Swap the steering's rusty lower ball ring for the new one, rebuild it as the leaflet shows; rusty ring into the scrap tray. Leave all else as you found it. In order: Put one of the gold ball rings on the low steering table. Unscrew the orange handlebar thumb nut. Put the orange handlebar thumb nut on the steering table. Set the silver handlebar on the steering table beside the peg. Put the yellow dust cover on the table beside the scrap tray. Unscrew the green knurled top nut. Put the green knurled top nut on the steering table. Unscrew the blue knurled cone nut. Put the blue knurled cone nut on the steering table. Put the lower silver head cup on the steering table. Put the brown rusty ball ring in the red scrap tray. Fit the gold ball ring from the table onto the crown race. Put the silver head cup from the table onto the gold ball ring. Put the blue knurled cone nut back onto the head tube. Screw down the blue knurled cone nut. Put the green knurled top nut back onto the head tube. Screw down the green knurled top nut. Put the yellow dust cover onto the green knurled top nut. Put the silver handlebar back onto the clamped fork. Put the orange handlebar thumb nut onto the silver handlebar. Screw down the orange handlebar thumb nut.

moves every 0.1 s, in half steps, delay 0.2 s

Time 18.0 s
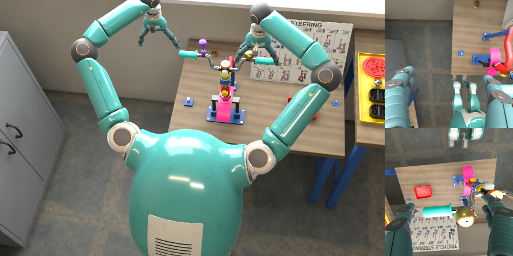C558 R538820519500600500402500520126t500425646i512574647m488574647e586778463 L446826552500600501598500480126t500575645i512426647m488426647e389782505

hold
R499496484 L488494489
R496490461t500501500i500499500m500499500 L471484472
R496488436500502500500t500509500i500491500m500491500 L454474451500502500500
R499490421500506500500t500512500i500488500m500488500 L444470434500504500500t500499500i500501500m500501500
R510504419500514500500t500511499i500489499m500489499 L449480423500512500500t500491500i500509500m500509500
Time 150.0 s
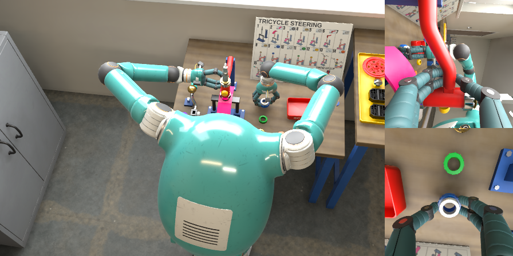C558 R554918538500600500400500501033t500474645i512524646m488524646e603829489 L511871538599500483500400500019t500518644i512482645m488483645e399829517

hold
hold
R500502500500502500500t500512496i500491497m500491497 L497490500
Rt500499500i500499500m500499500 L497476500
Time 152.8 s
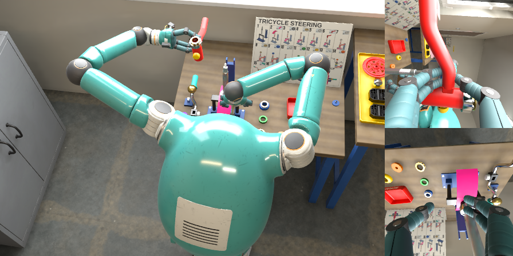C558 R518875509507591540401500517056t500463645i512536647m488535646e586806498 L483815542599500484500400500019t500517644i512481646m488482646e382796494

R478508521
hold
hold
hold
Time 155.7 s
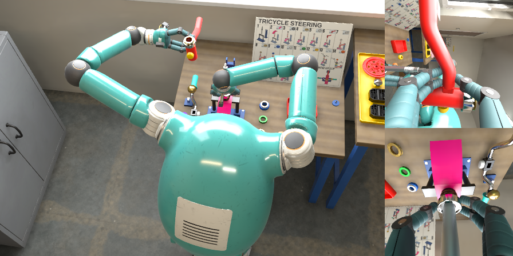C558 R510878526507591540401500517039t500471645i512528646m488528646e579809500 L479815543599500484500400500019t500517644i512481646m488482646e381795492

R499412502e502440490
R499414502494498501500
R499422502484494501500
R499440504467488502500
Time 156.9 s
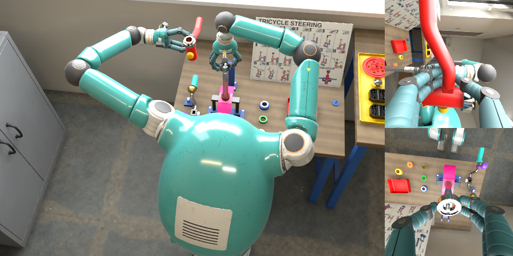C558 R509834526500600500400500502039t500471646i512527646m488528646e577790497 L479815543599500484500400500019t500517644i512481646m488482646e381795493

R531466519e510466485
R555484533e528478485
R576496545e540496489
R588512552e543512494
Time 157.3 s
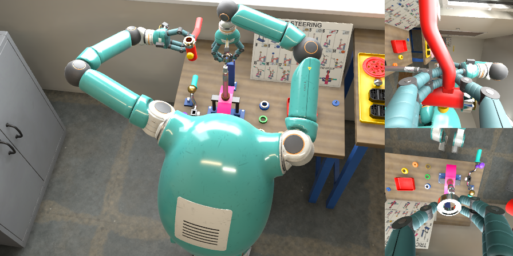C558 R513823528500600500400500502039t500471646i512527646m488528646e577783494 L479815543599500484500400500019t500517644i512481646m488482646e381795493

R591524554e541518497
R587540554
R580556549
R574568544
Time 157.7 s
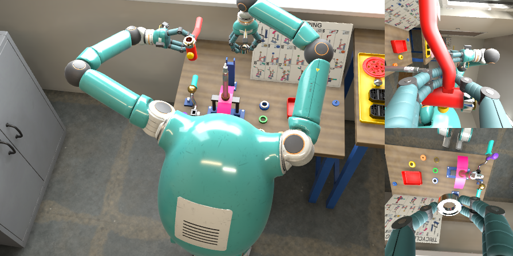C558 R531825540500600500400500502039t500471646i512527646m488528646e587784492 L479815543599500484500400500019t500517644i512481646m488482646e381795492

R566574539
R553586532500500497500
R542596524e518548503
R527602517e516548501
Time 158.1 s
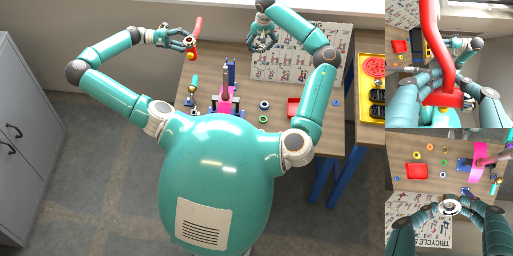C558 R547839550499600500400499502039t500471646i512527646m488528646e595794492 L479815543599500484500400500019t500517644i512481646m488482646e381795493

R518606510e513560502
R509608504e512564501
R507610505e503558502
R507608505e499556502
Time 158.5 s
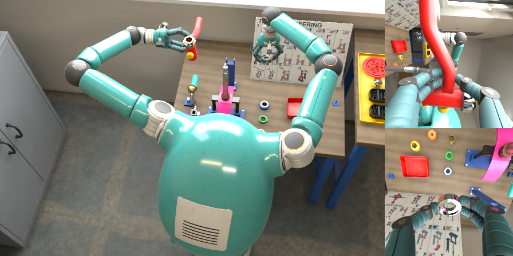C558 R554861554500600500400500502039t500471646i512527646m488528646e598806493 L479815543599500484500400500019t500517644i512481646m488482646e381795492

R507606505e497554500
R509612501e494558501
R508608503
R507606505
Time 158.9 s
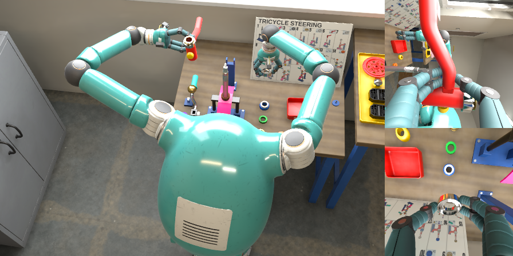C558 R556886555500600500400500502039t500471646i512527646m488528646e598818494 L479815543599500484500400500019t500517644i512481646m488482646e381795493

R506606502
R506588502 Lt500477489i500524489m500522490
R503566502
R502546501
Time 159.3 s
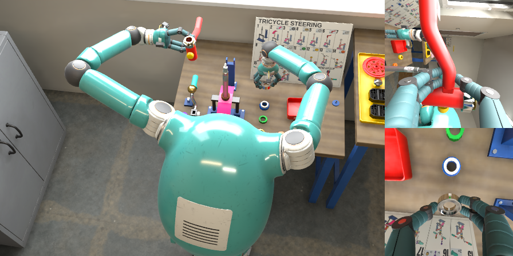C558 R557910556500600499400500502039t500471646i512527646m488528646e594832494 L479815543599500484500400500019t500517644i512481646m488482646e381795492

R500530500
R500514500
hold
R500502500500498500500
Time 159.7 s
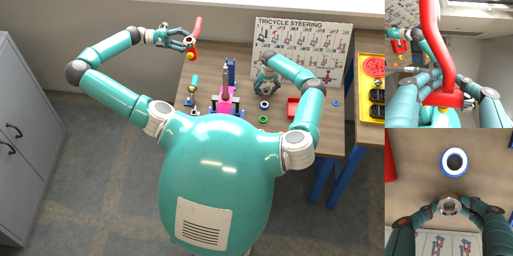C558 R558921556500600500400500502039t500472645i512527646m488527646e590839493 L479815543599500484500400500019t500517644i512481646m488482645e381795492

hold
hold
R498502499500502500500t500509498i500494499m500494499
Rt500503500i500498500m500498500
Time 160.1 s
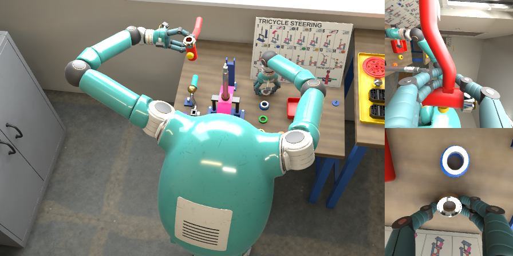C558 R558922556500600500400500501039t500472645i512528646m488527646e590839493 L479815543599500484500400500019t500517644i512481646m488482645e381795492

Rt500499500i500501500m500501500
Rt500498500i500502500m500502500
Rt500497500i500504500m500504500
R500498500t500497500i500505500m500504500
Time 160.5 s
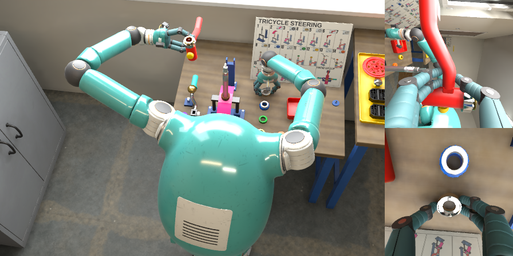C558 R557922556500600501400500502040t500470646i512528646m488528646e590839493 L479815543599500484500400500019t500517644i512481646m488482645e381795492

R500474500i500505500e508478503
R500446497t500500499i500501500m500501500
R497430490503500500500m500499500
R489430480504500501500
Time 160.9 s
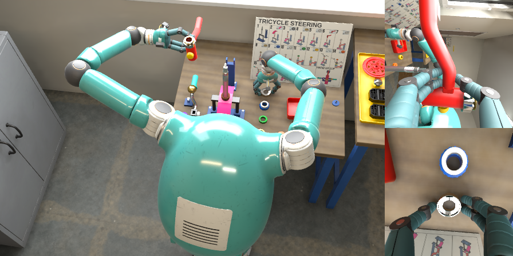C558 R557920556500600500400500502047t500467646i512532646m488531646e591837493 L479815543599500484500400500019t500517644i512481646m488482645e381795492

R480436462507502500500
R470446442511504498500
R461450426516506499500m500500501e547462479
R456452416516506499500t500500501e537462482
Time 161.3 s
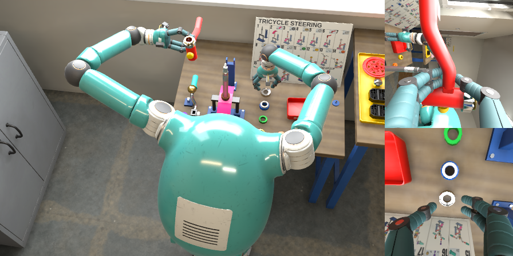C558 R555905551500600504400500503046t500468645i512531646m488531646e600829491 L479815543599500484500400500019t500517644i512481646m488482645e381795492

R456452413516506499500e531468483
R455452415517506500500e520472489
R455450415517506500500
R455452415516506499500
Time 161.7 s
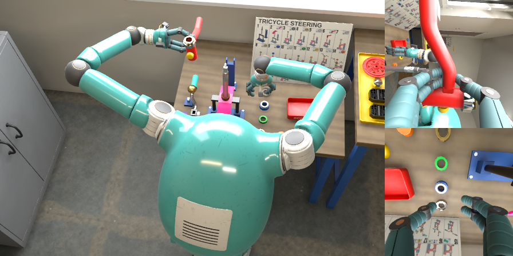C558 R547894534503599517400501507046t500468646i512531646m488531647e609821487 L479815543599500484500400500019t500517644i512481646m488482645e381795493

R455452415516508499500
R455452417516506499500
R452460432513506499500
R449472454512506501500
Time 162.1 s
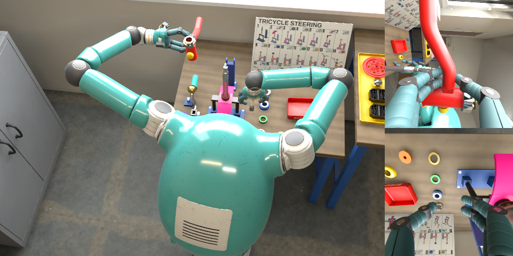C558 R537883516505595530401501513046t500468646i512531646m488531647e608816488 L479815543599500484500400500019t500517644i512481646m488482645e381795493

R445486484508504499500
R440498509506502499500
R432510535e430504527
R428518554e431506522
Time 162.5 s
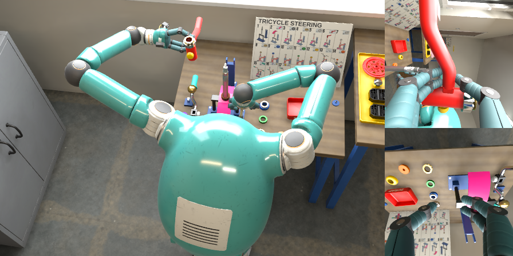C558 R526876506507592539401500516046t500468646i512531646m488531647e596815495 L479815543599500484500400500019t500517644i512481646m488482645e381795493

R439518552
R455514540
R476508520
hold
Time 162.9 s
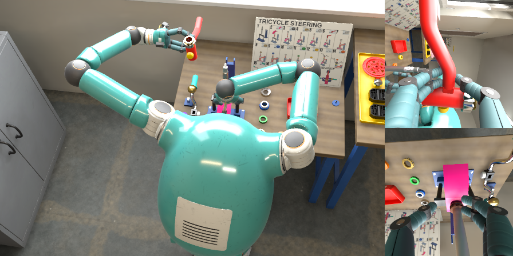C558 R511879515507592540401500517046t500468646i512531646m488531647e581816500 L479815543599500484500400500019t500517644i512481646m488482645e381795492

hold
hold
hold
hold
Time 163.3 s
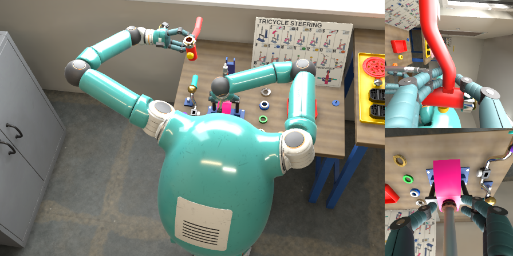C558 R508880518507592540401500517046t500468646i512531646m488531647e579817500 L479815543599500484500400500019t500517644i512481646m488482645e381795493

Lt500477490
R500500500
hold
hold
R504514515
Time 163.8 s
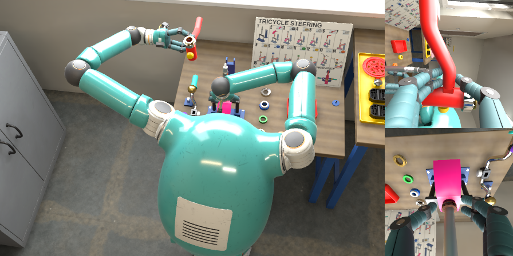C558 R508880518507591540401500517046t500468646i512531646m488531647e579817500 L479815543599500484500400500019t500518645i512481646m488483645e381795493

R505526531
R508522535
R505510531t500505500i500496501m500495500
R503504519t500511500i500489501m500489500
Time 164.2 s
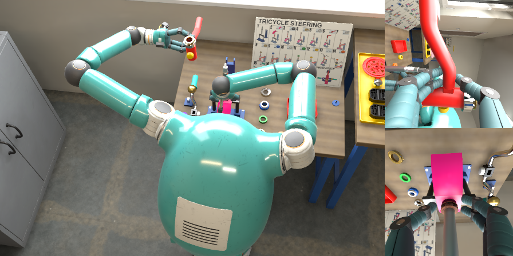C558 R509884522507592540401500517046t500468646i512531646m488531647e579819500 L479815543599500484500400500019t500518645i512481646m488483645e381795493

R501500506502502501500t500506499i500489500m500494499
Rt500506499i500499499m500494499
R501500498501498498500t500504499i500496498m500498499
Rt500507498i500493498m500496499
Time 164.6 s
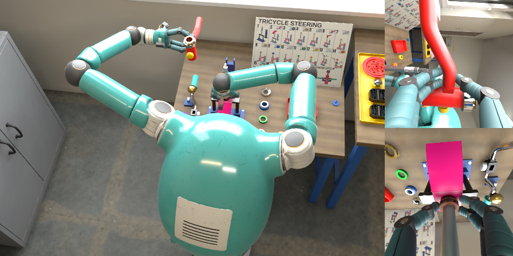C558 R509885525506591540402499518034t500474646i512528648m488524647e580820500 L479815543599500484500400500019t500518645i512481646m488483645e381795492

Rt500509497i500490497m500493498
hold
hold
Ri500489498
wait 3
R500484500
